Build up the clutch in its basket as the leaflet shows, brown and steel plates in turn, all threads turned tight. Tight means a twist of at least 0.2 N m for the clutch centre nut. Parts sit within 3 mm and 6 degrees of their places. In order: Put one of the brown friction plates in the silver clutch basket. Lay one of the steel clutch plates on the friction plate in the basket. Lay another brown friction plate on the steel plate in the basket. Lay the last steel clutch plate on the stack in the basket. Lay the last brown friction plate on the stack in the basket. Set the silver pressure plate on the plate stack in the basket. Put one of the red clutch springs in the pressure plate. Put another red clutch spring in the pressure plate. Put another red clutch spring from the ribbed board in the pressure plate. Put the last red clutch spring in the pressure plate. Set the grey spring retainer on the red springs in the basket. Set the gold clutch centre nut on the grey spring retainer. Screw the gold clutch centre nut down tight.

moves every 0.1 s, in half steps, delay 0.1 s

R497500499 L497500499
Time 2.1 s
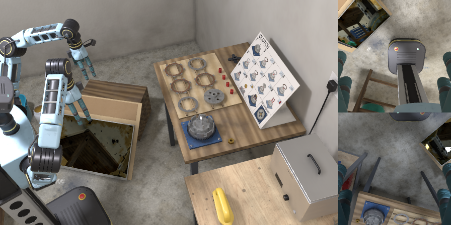C550 R395737459500600500445500583111t519434631i519566631m481566631r481434631e387717391 L383756542500600500555500417112t519566631i519434631m481434631r481566631e309720545

R497494499 L497494499
R497482499e501482502 L497482499e503484501
R497464499e501464502 L497464499e502464499
R497448499e501450502 L499446498e502450499
R498434497e499442506 L497434499e505444497
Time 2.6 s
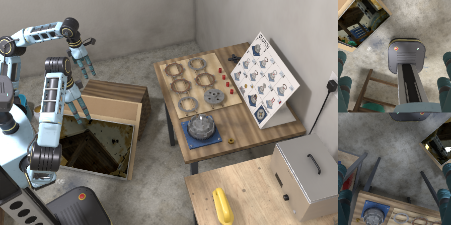C550 R395734459500600500445500583111t519434631i519566631m481566631r481434631e387715392 L383753542500600500555500417112t519566631i519434631m481434631r481566631e309718545

R499434498e499442506 L497434499e505444497
R499440498e499444503 L497440499e503446498
R497446499e501446502 L499446498e503448501
R497446499e501446502 L499446498e503448501
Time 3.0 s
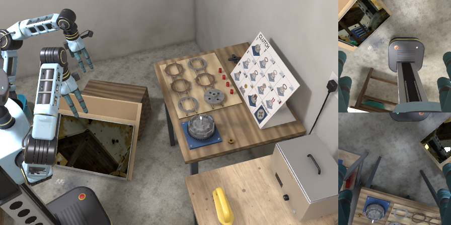C550 R395724459500600500445500583111t519434631i519566631m481566631r481434631e387705392 L383742542500600500555500417112t519566631i519434631m481434631r481566631e309709544

R497450499e502448499 L499450498e501448502
R497464499e504454495 L496462498e498452504
hold
L497492499
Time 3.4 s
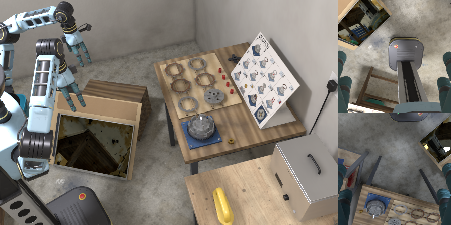C550 R395715459500600500445500583111t519434631i519566631m481566631r481434631e387695392 L383734542500600500556500417112t519566631i519434631m481434631r481566631e309699545

hold
hold
B501500500
B504500498
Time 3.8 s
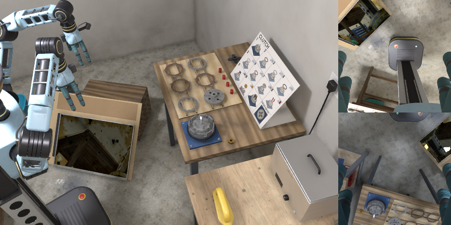C550 R395715459500600500445500583111t519434631i519566631m481566631r481434631e387695392 L383734542500600500555500417112t519566631i519434631m481434631r481566631e309698545

B510499496
R500498500 B517498493
B523497491
B529497489
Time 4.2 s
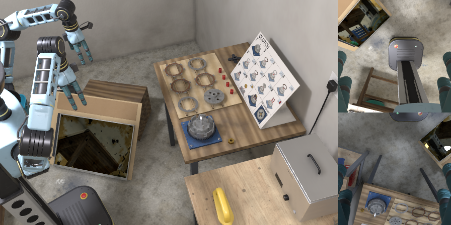C550 R398715460500600500446500584111t519434631i519566631m481566631r481434631e390695393 L387733542500600500555500416112t519566631i519434631m481434631r481566631e314698547

B534496487
B539495484
B543495482
B547495481
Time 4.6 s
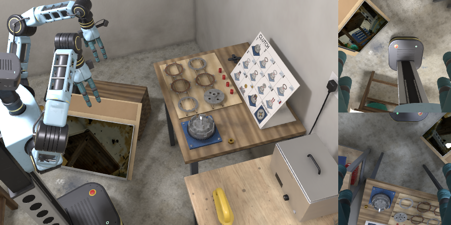C550 R414715463500600500450500587111t519434631i519566631m481566631r481434631e404695397 L407733547500600500551500414112t519566631i519434631m481434631r481566631e337698555

B551494480
B554493478
B557493477
B559493477
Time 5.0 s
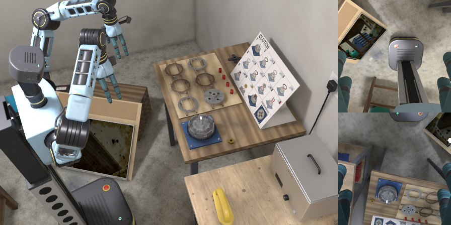C550 R436715467500600500456500590111t519434631i519566631m481566631r481434631e422695401 L433734550500600500545500411112t519566631i519434631m481434631r481566631e365698563

B560492476
B560492476
B559493476
B559493476
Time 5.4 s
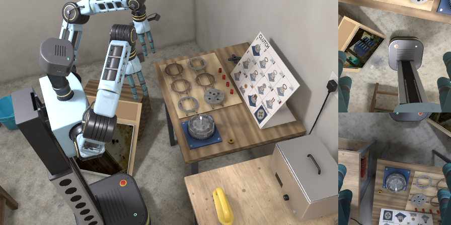C550 R461715469500600500462500593111t519434631i519566631m481566631r481434631e442695404 L465734552500600500538500408112t519566631i519434631m481434631r481566631e396698570

B558493477
B556493478
R499500498 B553493479
B550494480
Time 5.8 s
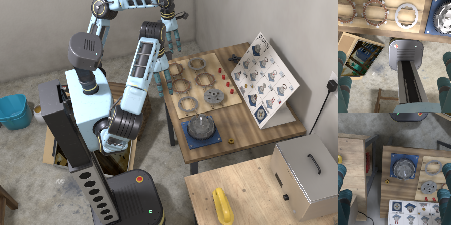C550 R484715469500600500469500595111t519434631i519566631m481566631r481434631e461695406 L494734552500600500532500405112t519566631i519434631m481434631r481566631e427698574

B546495481
B542495483
B537495485
B532496487
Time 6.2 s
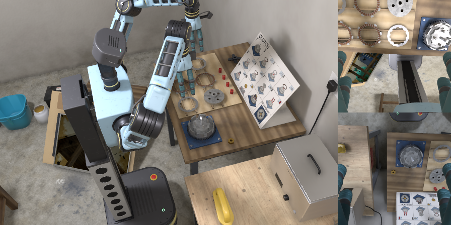C550 R503715468500600500474500597111t519434631i519566631m481566631r481434631e475695406 L517733550500600500527500404112t519566631i519434631m481434631r481566631e450698576

B526497489
B521498492
B515499494
B509499497
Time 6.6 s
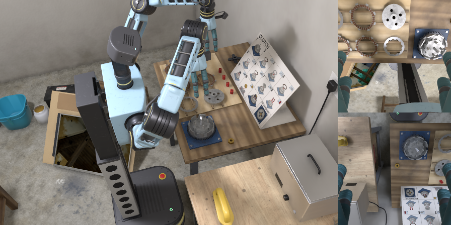C550 R513715467500600500477500597111t519434631i519566631m481566631r481434631e481695406 L529734549499600500524500403112t519566631i519434631m481434631r481566631e460698577

hold
hold
L477492512
L460488530500498500500e474506535
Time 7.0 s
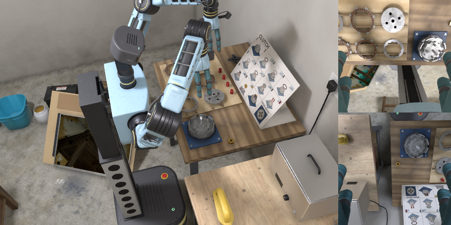C550 R514715467500600500477500597111t519434631i519566631m481566631r481434631e483695406 L531733548500600500523500403112t519566631i519434631m481434631r481566631e462698577

L434494553500490500500e451516566
L412510571500480500500e435534592
L395536582500460500500e424556609
L391562582500440500500e421578615
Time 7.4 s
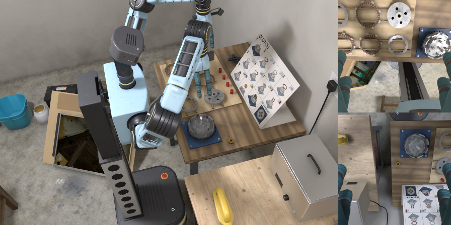C550 R515715467500600500477500597111t519434631i519566631m481566631r481434631e483695406 L522733555500600500528500404112t519566631i519434631m481434631r481566631e455700586

L398590575500422500500e428596608
L411610565499410503500e434606595
L427630553499402503500e445614582
L442640543499396503500e449612565
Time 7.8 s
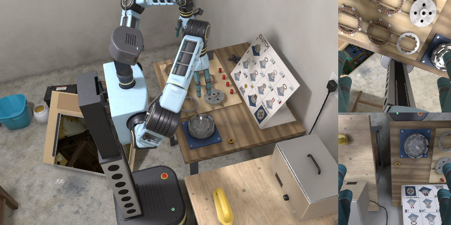C550 R514715467500600500477500597111t519434631i519566631m481566631r481434631e483695406 L504748570501600499568499427112t519566631i519434631m481434631r481566631e440720608

L452648532501392502500e456612551
L459650525501392502500
L467654518501396502500
L475656513500400500500
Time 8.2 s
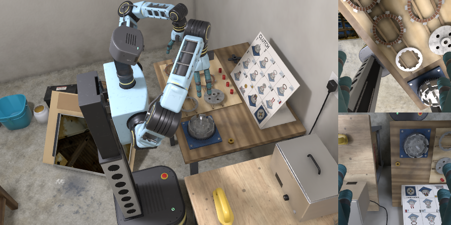C550 R514715467500600500477500597111t519434631i519566631m481566631r481434631e483695406 L496773576500600500598500480112t519566631i519434631m481434631r481566631e432738616

L482656509500410500500
L485652507500420500500
L488640503500440500500
L491626501502460499500
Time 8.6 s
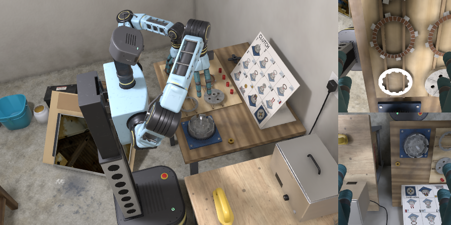C550 R514715467500600500477500597111t519434631i519566631m481566631r481434631e483695406 L494800578500600500595500531112t519566631i519434631m481434631r481566631e428749617

L493602500502478499500
Re501498502 L496578500e503518501
L497546499
hold
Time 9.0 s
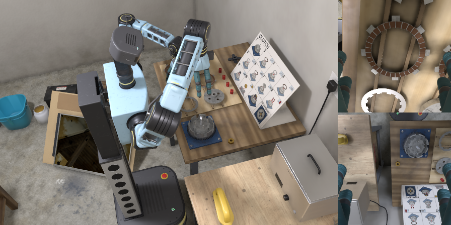C550 R514715467500600500477500597111t519434631i519566631m481566631r481434631e483695406 L493816578500600500590500543112t519566631i519434631m481434631r481566631e428752617

L499506498
hold
hold
hold
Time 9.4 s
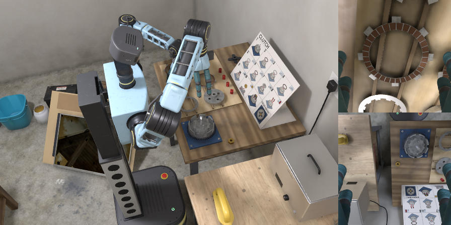C550 R514715467500600500477500597111t519434631i519566631m481566631r481434631e483695406 L493819578500600500590500543112t519566631i519434631m481434631r481566631e428753617

hold
hold
L499496498
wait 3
R508532471 L501518497
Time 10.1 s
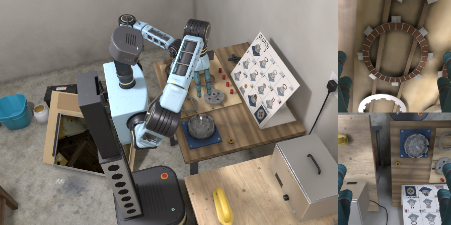C550 R514715467500600500477500597111t519434631i519566631m481566631r481434631e483695406 L493818578500600500590500543112t519566631i519434631m481434631r481566631e428752617

R519566443 L501536497
R530600415e511560411 L501550497500502500500
R536616400e507576401 L500552496
R538626391e496582403 L500544496
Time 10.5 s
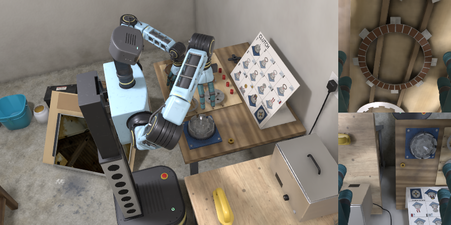C550 R519729456500600500477500597111t519434631i519566631m481566631r481434631e484703394 L493825578500600500590500543112t519566631i519434631m481434631r481566631e430753617

R538628391 L499532498
R537628392 L497518499
R536628395
R537628397
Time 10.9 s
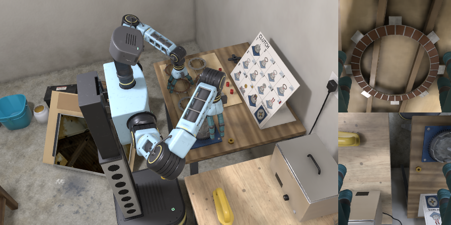C550 R526750438500600501477499597111t519434631i519566631m481566631r481434631e483720379 L493830578500600500591500542112t519566631i519434631m481434631r481566631e431753617

R536624400 Lt500494500i500506500m500506500r500494500
R533610409 Lt500492501i500505501m500505501r500495501
R526590425 L500500500t500495501i500508502m500508502r500492502
R515558453 Lt500496500i500504500m500504500r500496500
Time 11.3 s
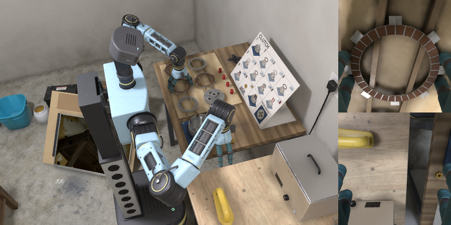C550 R532770422500600502477498597111t519434631i519566631m481566631r481434631e483741370 L493830578500600500591500542104t519559632i519439632m481439632r481561632e431753617

L498500501t500497499i500503499
Lt500501499i500499499m500498499r500502499
Lt500498501i500505502m500505502r500496502
Lt500496502i500508503m500508502r500493502
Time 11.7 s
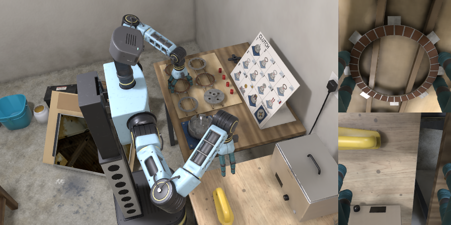C550 R533773420500600501477499597111t519434631i519566631m481566631r481434631e482746369 L493830578500600500591500542103t519559631i519440631m481440632r481559632e432753617

Lt500494502i500509502m500509502r500491502
Lt500494501
Lm500507501
R498498497
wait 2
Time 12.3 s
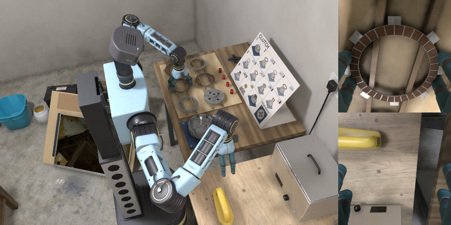C550 R533773419500600500477500597111t519434631i519566631m481566631r481434631e482746369 L493830578500600500591500542101t519558632i519441632m481442632r481558632e432753617

hold
hold
L499482498
L499464498
L500438493
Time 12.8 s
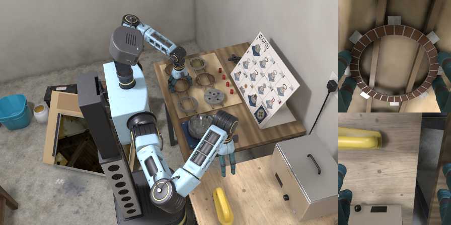C550 R533773419500600500477500597111t519434631i519566631m481566631r481434631e482746369 L493828578500600500591500542101t519558632i519441632m481442632r481558632e431753617

L503418482
L510400459500502500500
L518390435498506501500
L527394403498508501500
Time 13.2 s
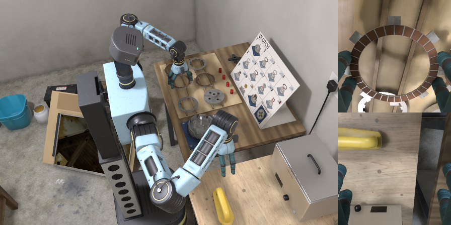C550 R533773419500600500477500597111t519434631i519566631m481566631r481434631e482746369 L495815574501600500591499542101t519558632i519441632m481442632r481558632e434749617

L534406380498510501500
L538426361500512500500
L541444350500512500500
L542460344498514501500
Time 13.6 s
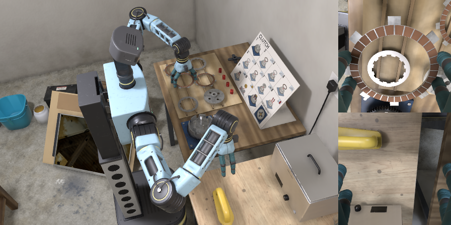C550 R533773419500600500477500597111t519434631i519566631m481566631r481434631e482746369 L501800555500600501593499537101t519558632i519441632m481442632r481558632e456737612

L542472340497514499500
L543482339497514499500
L542490337497512499500
L543502339497510499500
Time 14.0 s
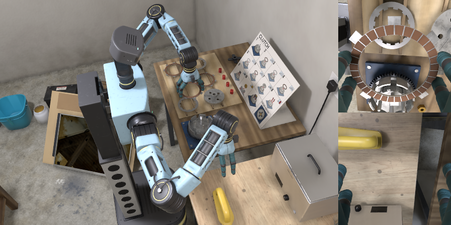C550 R533773419500600500477500597111t519434631i519566631m481566631r481434631e482746369 L509795529500600501596500529101t519558632i519441632m481442632r481558632e479730594

L540516345497510499500e592494367
R497498502 L534538368
L525556397496506498500
L517564433
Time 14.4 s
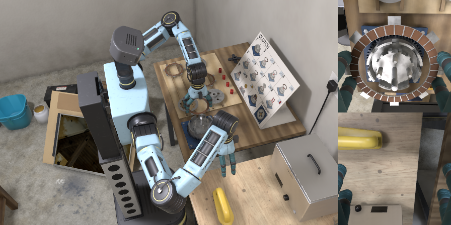C550 R533773419500600500477500597111t519434631i519566631m481566631r481434631e482746369 L516798504499600502597501524100t519558632i519441632m481442632r481558632e493731574

L510562463
L502544485
L499524494
hold
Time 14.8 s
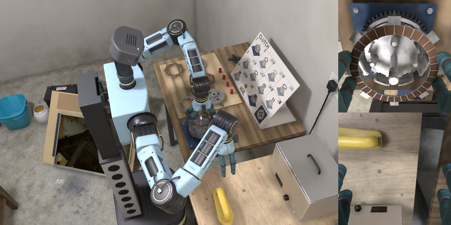C550 R533773419500600500477500597111t519434631i519566631m481566631r481434631e482746369 L518807498500600500597500523100t519558632i519441632m481442632r481558632e496734569

Lm500509502r500493501
hold
hold
hold
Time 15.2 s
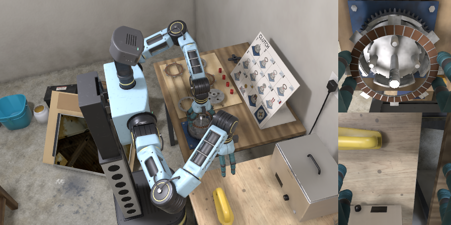C550 R533773419500600500477500597111t519434631i519566631m481566631r481434631e482746369 L518808497500600500597500523100t519558632i519441632m481442632r481558632e496734569

hold
L498500504
L496500505
hold
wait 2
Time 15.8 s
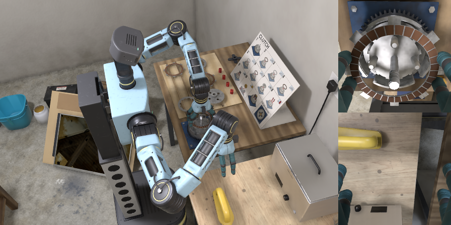C550 R533773419500600500477500597111t519434631i519566631m481566631r481434631e482746369 L517808498500600500597500523100t519558632i519441632m481442632r481558632e496734569

L498498501
hold
L498502501
L497510499
L497520499500502500500
L497526499
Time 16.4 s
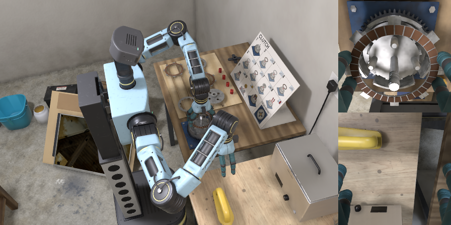C550 R533773419500600500477500597111t519434631i519566631m481566631r481434631e482746369 L518809498500600500597500523100t519558632i519441632m481442632r481558632e496735569

L498526501
L498522501
L498516501
L497512502
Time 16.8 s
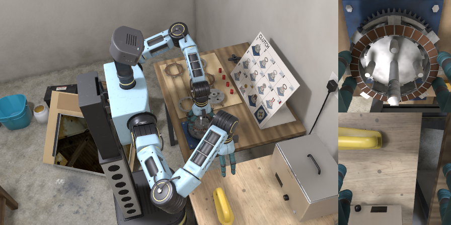C550 R533773419500600500477500597111t519434631i519566631m481566631r481434631e482746369 L518814498500600500597500522100t519558632i519441632m481442632r481558632e497737568

Lt500498501i500504501m500504501r500496501
Lt500499500i500499500m500499500r500501500
Lt500502500i500498500m500498500r500502500
Lt500504500i500496500m500496500r500504500
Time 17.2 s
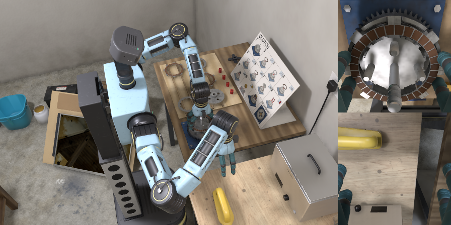C550 R533773419500600500477500597111t519434631i519566631m481566631r481434631e482746369 L518815498500600500597500523103t519559631i519440632m481440632r481559632e497738568

Lt500507500i500495500m500495500r500505500
Lr500505500
Lm500497500
Li500499500
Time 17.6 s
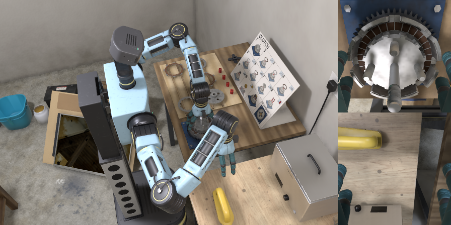C550 R533773419500600500477500597111t519434631i519566631m481566631r481434631e482746369 L518815498500600500597500523112t519566631i519435631m481435632r481565632e497737568

hold
hold
L493492519
L485486540
L477486569500502500500
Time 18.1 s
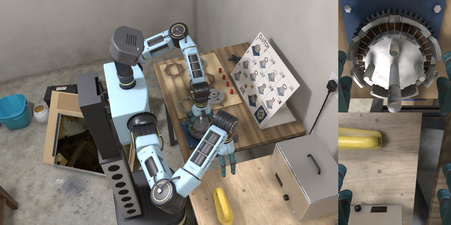C550 R533773419500600500477500597111t519434631i519566631m481566631r481434631e482746369 L517814499500600500597500522112t519566631i519434631m481434632r481565632e496737571

L467492591500504500500r500501500
L461498611500508500500
L457502624500512500500
L454506630501512502500
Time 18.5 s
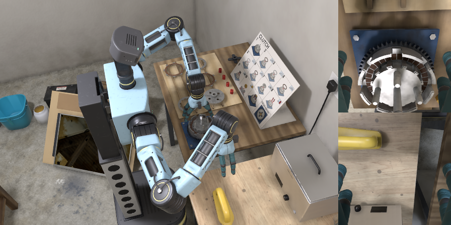C550 R533773419500600500477500597111t519434631i519566631m481566631r481434631e482746369 L512813514501600499598499520112t519566631i519434631m481434632r481566632e487736587

L454510627501512502500e411506603
L457516616501510502500e411510588
L464520600501508502500
L472526576
